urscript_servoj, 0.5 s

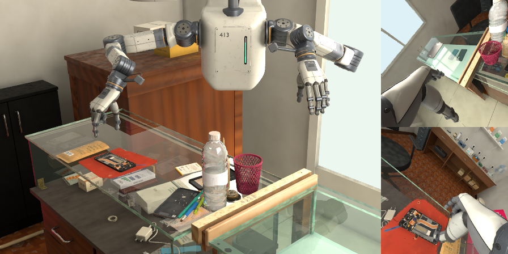R joints 37 80 -42 108 47 -73 70, 444 -418 123, 1 0 -100, 77 -64 0, 46, tips 15 5 125, 15 88 126, 6 44 74, -10 40 66, -22 39 59. L joints 59 58 -43 122 51 -100 60, 451 232 214, 0 0 -100, -97 -25 0, 96, tips 15 12 123, 21 -106 124, 4 -106 125, -13 -107 122, -28 -104 102. Torso joints 625. Camera 1953 12 738, -92 -9 -37, -9 100 -3
servoj([0.6452, 1.4035, -0.7258, 1.8773, 0.8191, -1.2711, 1.2180]) # right
rq_move(134) # right
set_thumb([0.015, 0.005, 0.125]) # right
set_index([0.015, 0.088, 0.126]) # right
set_middle([0.006, 0.044, 0.074]) # right
set_ring([-0.010, 0.040, 0.066]) # right
set_little([-0.022, 0.039, 0.059]) # right
servoj([1.0300, 1.0078, -0.7428, 2.1277, 0.8967, -1.7410, 1.0512]) # left
rq_move(0) # left
set_thumb([0.015, 0.012, 0.123]) # left
set_index([0.021, -0.106, 0.124]) # left
set_middle([0.004, -0.106, 0.125]) # left
set_ring([-0.013, -0.107, 0.122]) # left
set_little([-0.028, -0.104, 0.102]) # left
set_torso([0.625])

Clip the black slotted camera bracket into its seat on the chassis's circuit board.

halt
